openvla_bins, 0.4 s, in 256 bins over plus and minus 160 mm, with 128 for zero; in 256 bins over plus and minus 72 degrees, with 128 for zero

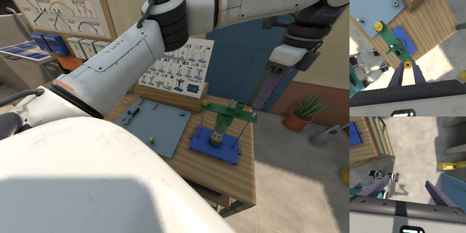R 459 242 19, 0 70 71, 71 50 -49, 128. L 277 -46 396, -1 70 71, 79 -43 43, 29. Base. Head 45 46. Camera 550, 0 -70 -71

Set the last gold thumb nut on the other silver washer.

128 128 128 128 128 128 255 130 136 132 128 128 128 1 128 128 128 128 128
